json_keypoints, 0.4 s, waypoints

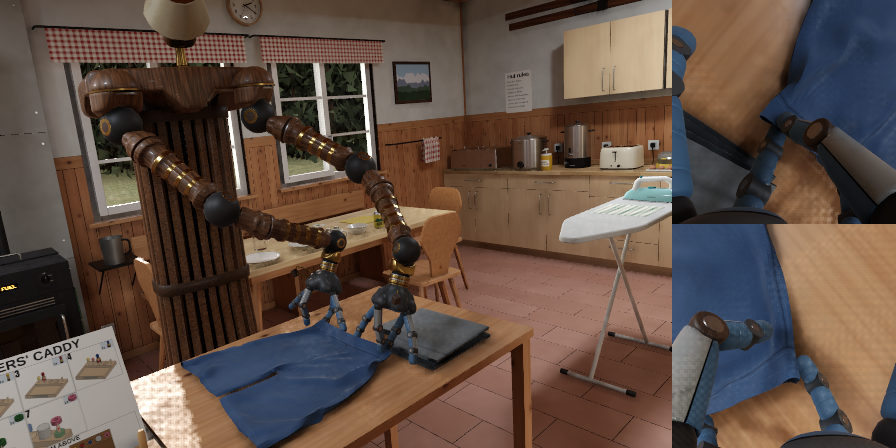R 420 200 837, 2 -42 -91, -10 90 -42, 40, tips 0 -30 179, 146 0 157, 0 30 179, -146 0 157. L 764 223 854, 3 -43 -90, 6 -90 43, 0, tips 0 3 179, 116 0 177, -4 -12 184, -115 0 177. Base. Camera 1796 -564 1481, -82 53 -20, 56 82 -10
{"right": {"points": [417.7, 250.8, 945.4, 423.2, 173.0, 849.3, 417.1, 227.5, 823.8], "thumb": [0.0, -29.7, 178.6], "index": [146.1, 0.1, 157.2], "middle": [0.3, 30.4, 178.9], "ring": [-146.3, 0.0, 157.2]}, "left": {"points": [760.5, 274.1, 962.3, 764.8, 213.9, 858.1, 763.6, 231.9, 849.6], "thumb": [0.0, 3.2, 179.5], "index": [115.8, 0.3, 176.9], "middle": [-4.3, -11.8, 184.2], "ring": [-115.5, -0.3, 177.2]}, "base": [0.0, 0.0, 0.000]}

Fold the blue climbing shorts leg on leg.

{"right": {"points": [405.0, 257.7, 955.8, 410.4, 179.8, 859.8, 404.4, 234.3, 834.3], "thumb": [0.0, -30.4, 178.6], "index": [145.8, 0.1, 157.1], "middle": [0.3, 30.2, 178.9], "ring": [-146.1, 0.0, 157.4]}, "left": {"points": [760.5, 274.3, 962.4, 764.8, 214.1, 858.2, 763.6, 232.1, 849.6], "thumb": [0.0, -30.2, 153.2], "index": [115.5, 0.3, 177.0], "middle": [0.2, 45.1, 136.9], "ring": [-115.5, -0.1, 177.3]}}
